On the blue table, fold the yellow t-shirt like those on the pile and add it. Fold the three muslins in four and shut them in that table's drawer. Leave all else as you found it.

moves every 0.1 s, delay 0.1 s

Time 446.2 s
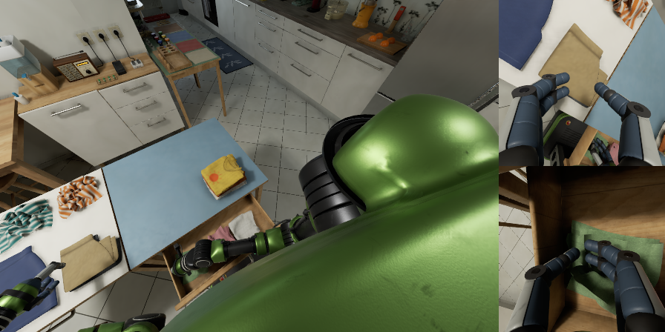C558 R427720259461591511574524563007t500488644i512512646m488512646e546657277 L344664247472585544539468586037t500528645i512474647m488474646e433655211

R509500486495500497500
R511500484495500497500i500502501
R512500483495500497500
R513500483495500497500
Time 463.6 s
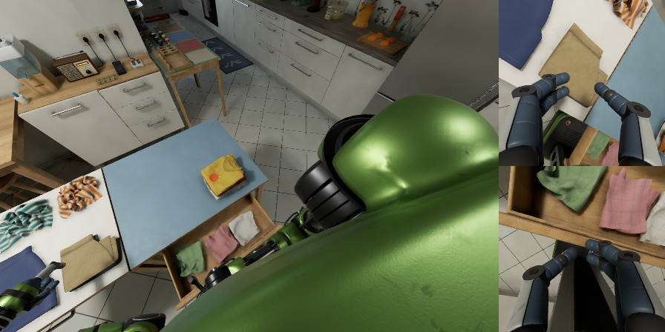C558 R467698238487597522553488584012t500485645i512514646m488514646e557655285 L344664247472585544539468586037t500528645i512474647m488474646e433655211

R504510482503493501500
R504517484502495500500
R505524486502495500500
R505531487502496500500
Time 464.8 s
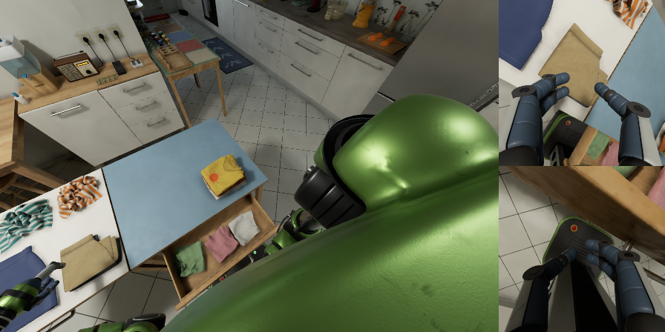C558 R470720225481594528536480591012t500485645i512514646m488514646e550656284 L344664247472585544539468586037t500528645i512474647m488474646e433655211

R501500500
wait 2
R499500503501500501500
R497500506502500501500
R494501510503500502500
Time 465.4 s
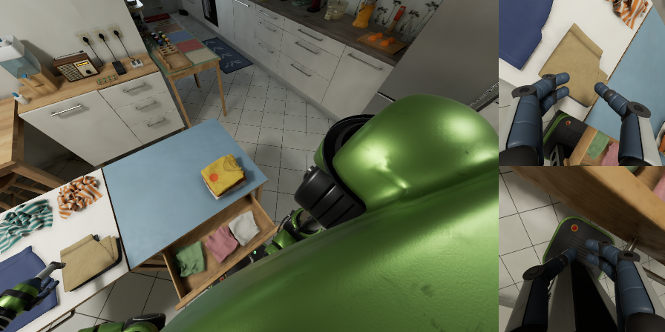C558 R470720225480594528535480591012t500485645i512514646m488514646e550656284 L344664247472585544539468586037t500528645i512474647m488474646e433655211

R493501511503500502500
R492501512503500502500
R492501513503500502500
R492501514503500502500
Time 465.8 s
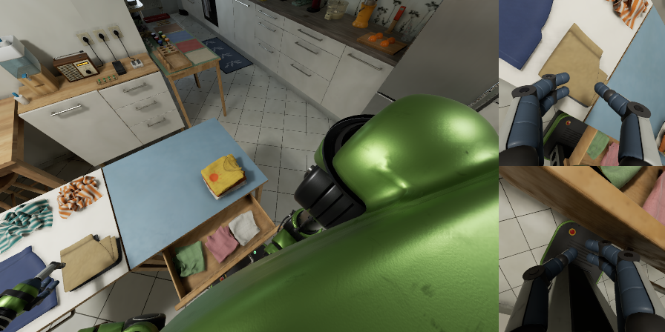C558 R467721229479593531536478591012t500485645i512514646m488514646e550656284 L344664247472585544539468586037t500528645i512474647m488474646e433655211

R491501514503500503500
R490501515503500503500
R489502517503500503500
R488502518504500503500
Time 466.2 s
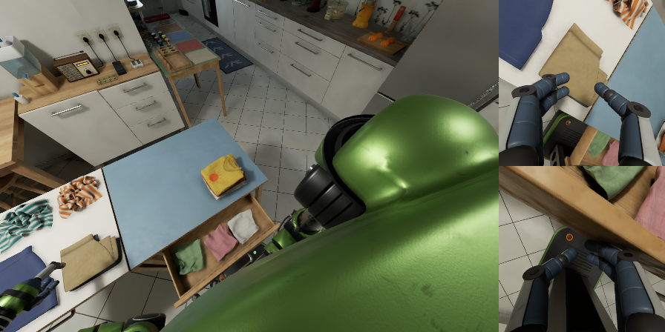C558 R464721233476591534537476590011t500485645i512512646m488514646e551656284 L344664247472585545539468586037t500528645i512474647m488474646e433655211

R487502520504500503500i500502501
R486502520505500503500i500503501
R486502521505500503500
R485503522505500504500i500503501
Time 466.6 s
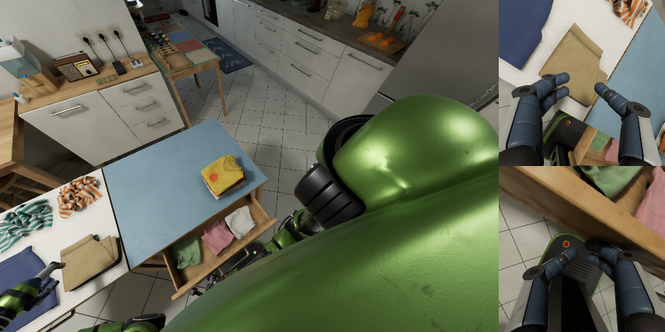C558 R460722239474589538538473589011t500485645i512512646m488514646e551656283 L344664247472585544539468586037t500528645i512474647m488474646e433655211

R485503523506499505500i500503501
R485503523507499505500
R485503523507500505500i500504501
R485503523508500506500
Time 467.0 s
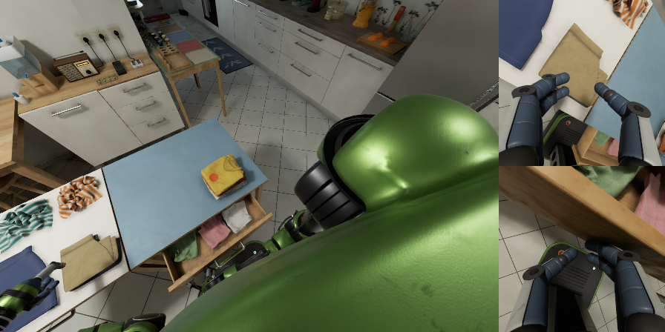C558 R455722246469585544539469587011t500485645i512513646m488514646e551656282 L344664247472585544539468586037t500528645i512474647m488474646e433655211

R485503522507500506500
R485503523508500506500
R485503523508500505500
R485502523508500505500i500505502
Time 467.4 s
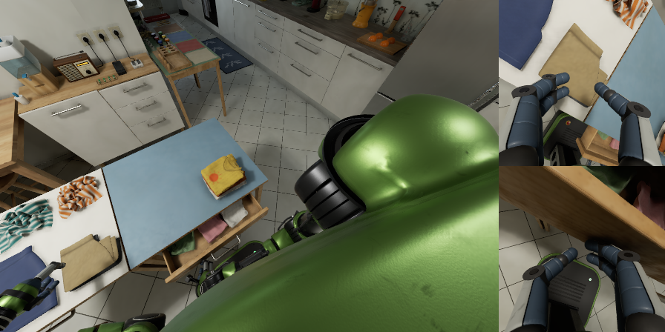C558 R449723254464578551541464584011t500485645i512513646m488514646e551656281 L344664247472585544539468586037t500528645i512474647m488474646e433655211

R485502523508500506500
R485502522507500506500
R485502522507500506500
R486501521507500505500i500506502
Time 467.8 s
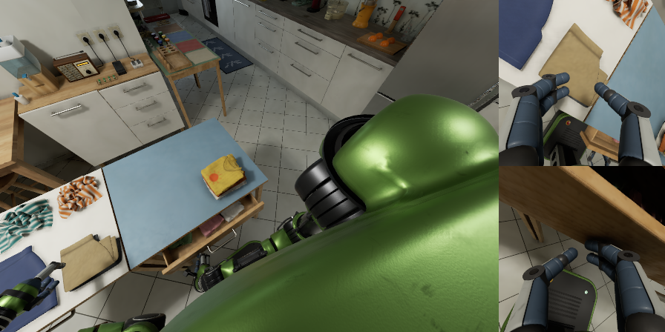C558 R444724261460571558543459580011t500485645i512513646m488514646e550656280 L344664247472585544539468586037t500528645i512474647m488474646e433655211

R486501521507500505500
R487501520507499505500i500506502
R488501518506499505500
R491500513505500504500
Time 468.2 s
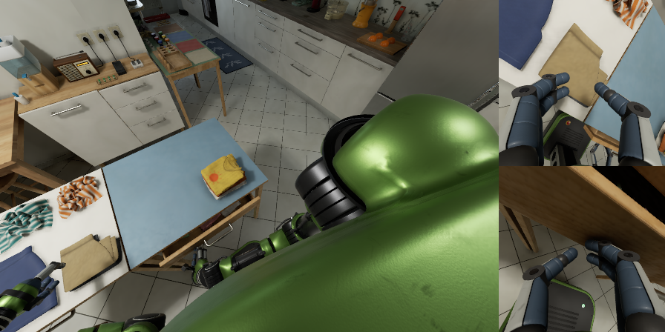C558 R439725268456564563546456577011t500485645i512513646m488514646e548656279 L344664247472585544539468586037t500528645i512474647m488474646e433655211

hold
Ri500506502
R500500501500500500500
hold
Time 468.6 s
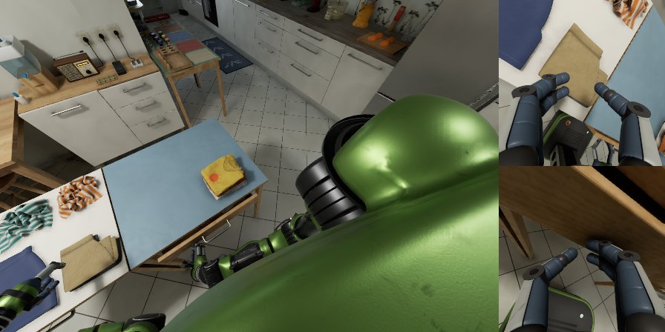C558 R437725271454560565547454575012t500485645i512514647m488514646e548657278 L344664247472585544539468586037t500528645i512474647m488474646e433655211

hold
hold
R499500505501500501500
R496500509503500502500
R493501513504500503500
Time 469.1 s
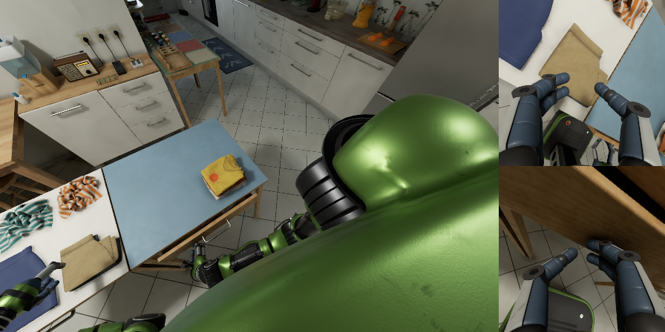C558 R437725272454560565547454575012t500485645i512514647m488514646e547657278 L344664247472585544539468586037t500528645i512474647m488474646e433655211

R491501514504500503500
R491501515503500502500
R491500515502500502500
R491500514502500502500
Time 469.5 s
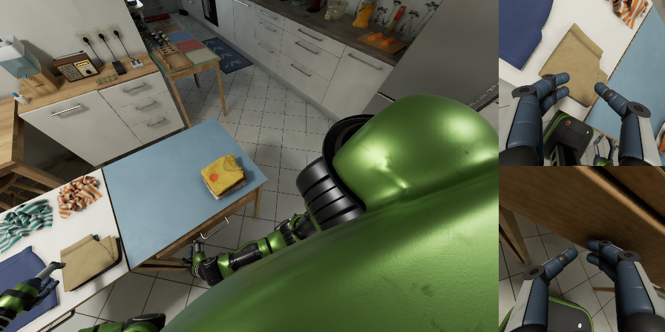C558 R434725276452555568548452573012t500485645i512514647m488514646e546657278 L344664247472585544539468586037t500528645i512474647m488474646e433655211

R492500513502500502500i500505502
R492500512
R493500511502500501500
R494500510
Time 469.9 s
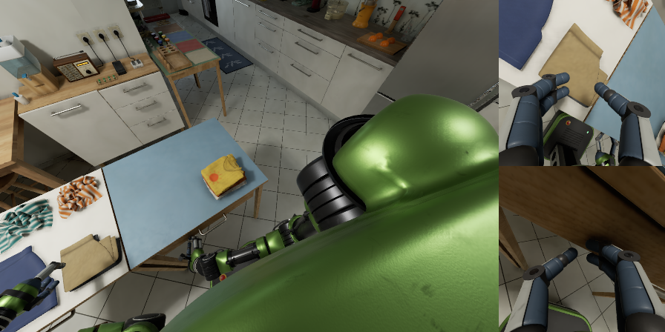C558 R431725280451553569549451572012t500485645i512514647m488514646e545657277 L344664247472585544539468586037t500528645i512474647m488474646e433655211

R495500509501500501500
R496500508501500501500
R496500507
R497500506501500501500
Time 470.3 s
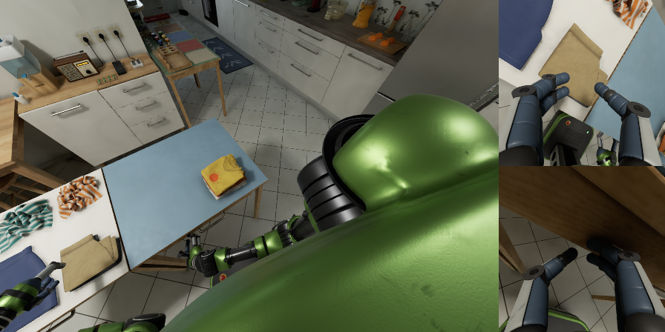C558 R428725283450551570549451572013t500485645i512515647m488514646e543657276 L344664247472585544539468586037t500528645i512474647m488474646e433655211

R498500504i500499499
Ri500496498
R500499501
hold
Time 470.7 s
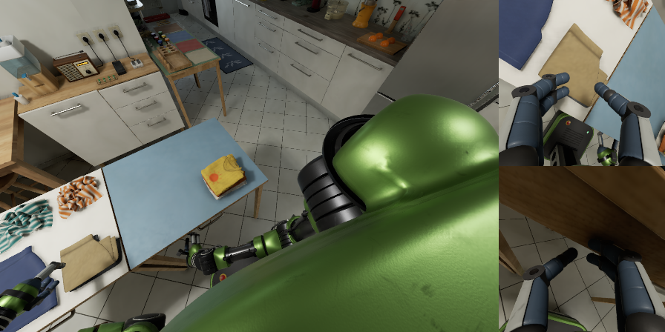C558 R427725285450550570550450571013t500485645i512517647m488514646e543657276 L344664247472585544539468586037t500528645i512474647m488474646e433655211

hold
Ri500499500
hold
hold
R500499501
R500499502
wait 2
